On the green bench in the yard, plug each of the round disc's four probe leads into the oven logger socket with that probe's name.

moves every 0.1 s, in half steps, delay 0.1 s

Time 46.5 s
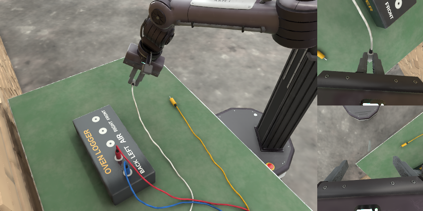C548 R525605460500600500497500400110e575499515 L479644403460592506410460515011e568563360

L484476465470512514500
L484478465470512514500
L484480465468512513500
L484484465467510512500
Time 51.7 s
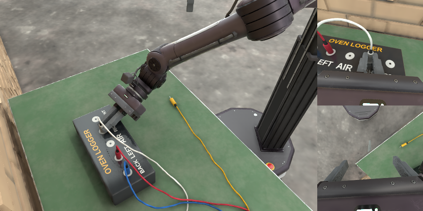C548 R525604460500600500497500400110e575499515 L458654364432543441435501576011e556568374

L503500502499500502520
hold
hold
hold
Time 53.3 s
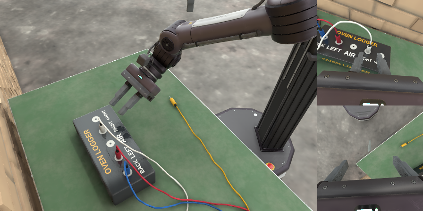C548 R525604459500600500497500400110e575499515 L470642373432553449433482572031e566562362

L526476523535492500500
L526478523535492500500e523488481
L526482523536492499500
L526482523535490496500
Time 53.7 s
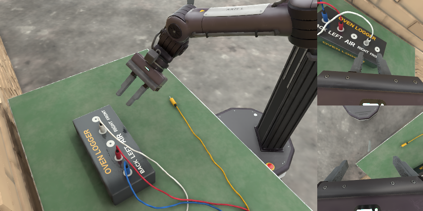C548 R525604460500600500497500400110e575499515 L475637378434565461429464560031e573561356

L529486522534490495500
L529488522534488495500
L530492523534488495500
L530494523535488493500
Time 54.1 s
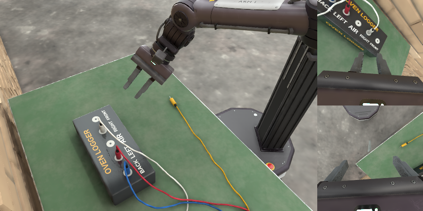C548 R525605460500600500497500400110e574499515 L481635382440576475423453542031e578560353

L532496524533488492500
L531498526533486492500
L534500525532486489500
L534502525532486489500
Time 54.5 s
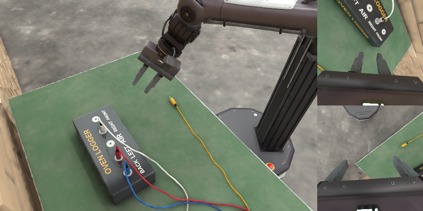C548 R525604460500600500497500400110e574499515 L487635388446584489417449521031e582559351

L534506525531486488500
L537510527530486486500
L537512527530484486500
L537514527530484486500
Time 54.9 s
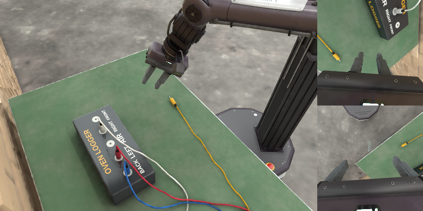C548 R525604460500600500497500400110e574499515 L495636393455589504411455500031e586560349

L537518527528484484500
L539522528527484483500
L539526528527484483500
L539532528528484482500
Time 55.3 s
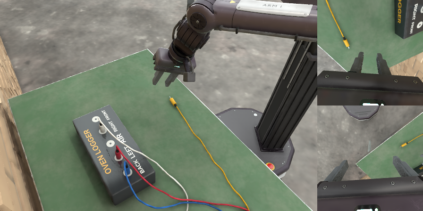C548 R525604460500600500497500400110e574499515 L503641399465592519407468480031e589561348

L538538526526484481500
L536546525524482480500
L535554524523482479500
L527556521519486481500e484510507
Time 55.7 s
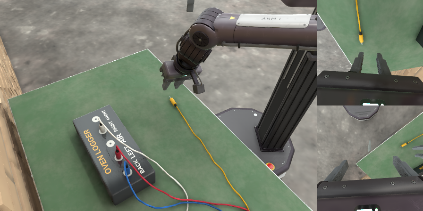C548 R525604460500600500497500400110e574499515 L510651404475591533408488463031e590563347

L519554514514490485500
L509540508509494494500
L507530504
L503514502500500500500
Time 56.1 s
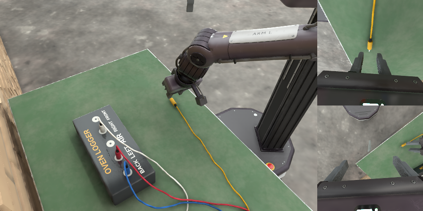C548 R525605460500600500497500400110e575500515 L513662406481590540410500457031e588566349

hold
hold
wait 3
L501498503
hold
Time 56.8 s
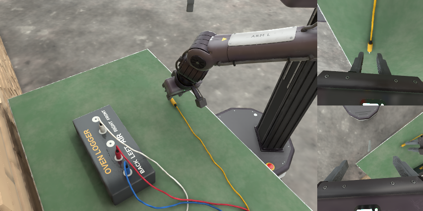C548 R525604460500600500497500400110e575500515 L513663406481590540410500457031e587566349

hold
hold
L501504506
L501512510
L501522510
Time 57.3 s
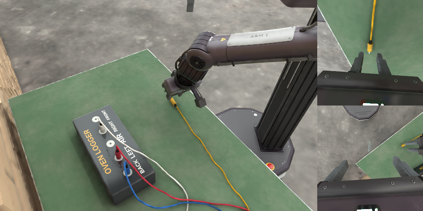C548 R525604460500600500497500400110e575500515 L513664407481590540410500457031e587567349

L499530509
L501532506
L502528504
L502518501
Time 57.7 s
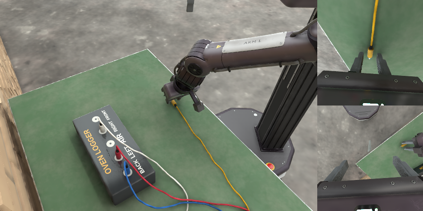C548 R525605460500600500497500400110e575500515 L513670408481590539410500457031e584569351

L502510501
hold
hold
L503502502498500499469
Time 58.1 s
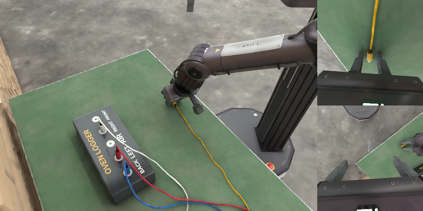C548 R525604460500600500497500400110e575500515 L513672408481590540410500457031e583570351

hold
L503502502500500500500
hold
hold
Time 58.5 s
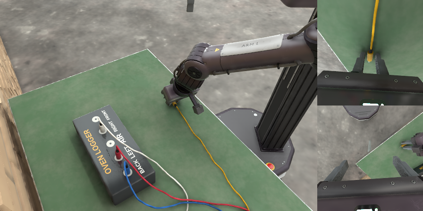C548 R525604460500600500497500400110e575500515 L513672408481590540410500457018e583570351

hold
hold
hold
L500490500
L500478500499500502500
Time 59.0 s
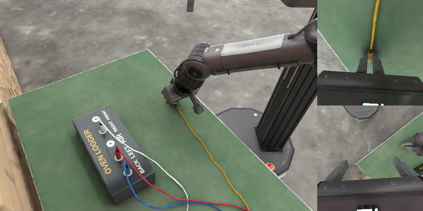C548 R525605460500600500497500400110e574500515 L513672408481590539410500457011e583570351

L496460500494504506500
L490448496490510513500
L484444492484514518500
L478444489480516521500
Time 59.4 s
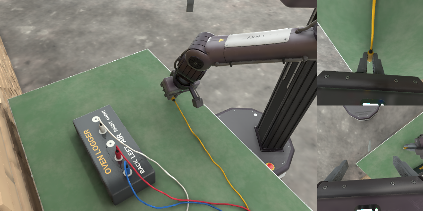C548 R525605460500600500497500400110e575500515 L511664407477591536408492462011e585568350

L472448488478518521500
L471454487476518520500
L469458486474518519500
L467462485474518519500
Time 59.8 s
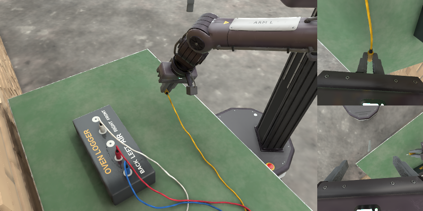C548 R525604460500600500497500400110e575500515 L505653404467591524407472477011e587564349

L466466484474518519500
L466468484472516518500e485490505
L466470484471516517500e481490507
L464472483471516517500e480492509
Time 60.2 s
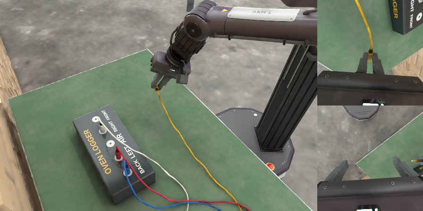C548 R525604459500600500497500400110e574499515 L497646400456589510410456497011e585563350

L464476483470516514500e479496508
L464476483470516514500e479498511
L464478483471516513500e478496512
L465480481469514512500e476494513
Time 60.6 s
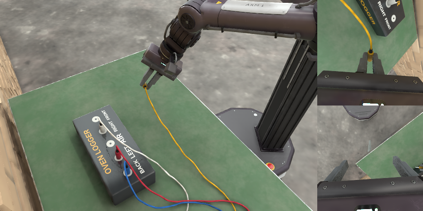C548 R525605460500600500497500400110e575499515 L488641396447585497416448519011e581561351

L465480481467514512500
L464484483468514511500
L464486483468514511500
L464486483466512510500
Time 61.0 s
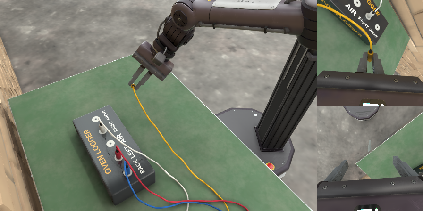C548 R525604460500600500497500400110e575499515 L479638391439578483424449540011e577560354

L465490481465512507500
L463490480466512505500
L463494480466510505500
L464496483466510505500
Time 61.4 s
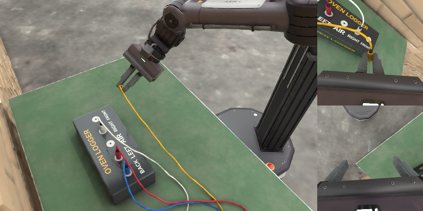C548 R525605460500600500497500400110e575499515 L471636386434569470431459559011e571560357

L464498483465510504500
L465500481465508504500
L465506481464508501500
L467512482464508501500e462502540
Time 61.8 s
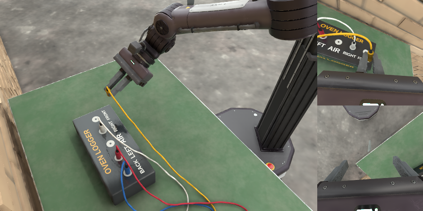C548 R525605460500600500497500400110e575499515 L462637382430557458436475573011e565560363

L467518482464506501500e456504546
L468522483465506500500
L472530485473504498500
L478536486482502498500
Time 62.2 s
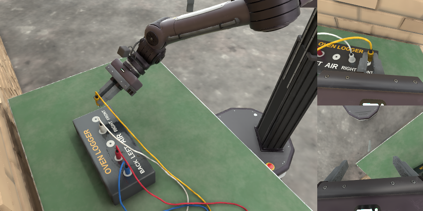C548 R525605460500600500497500400110e575499515 L454642377427545448440495580011e557561372

L489532491491502499500
L496522495
L500510500
hold
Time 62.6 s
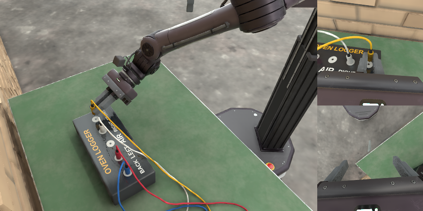C548 R525605459500600500497500400110e575499515 L451648375427542446441501580011e553566377

hold
hold
L503500499
L504502498499500502500
L504502500
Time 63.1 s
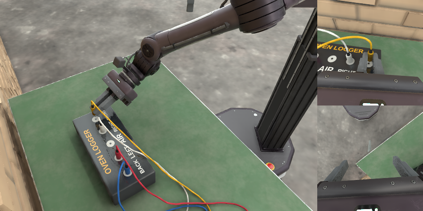C548 R525604460500600500497500400110e575499515 L451649375427542446441500581011e553566378

L503502502
L503504502
L502506501
L502506501
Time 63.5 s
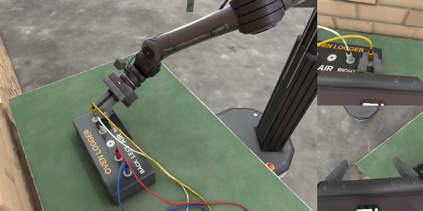C548 R525605460500600500497500400110e575499515 L452650375427542446441500581011e553567378

L503508502
L503512502
L503518502
L507530504502500497500
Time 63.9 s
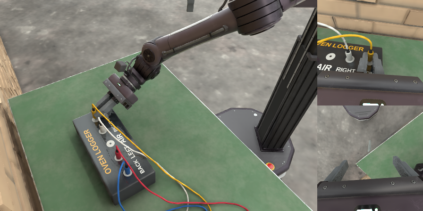C548 R526604460500600500497500400110e575499515 L451652375427541446441500580011e552568379

L510542504502502492500
L510542504504504490500
L511546505505504489500
L511554505505504484500
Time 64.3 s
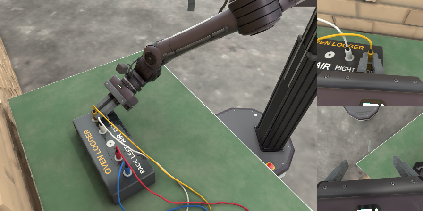C548 R526604460500600500497500400110e574500515 L451654375426539446441499581011e552570380

L513564506506504483500
L516564505506504483500
hold
L516558505
hold
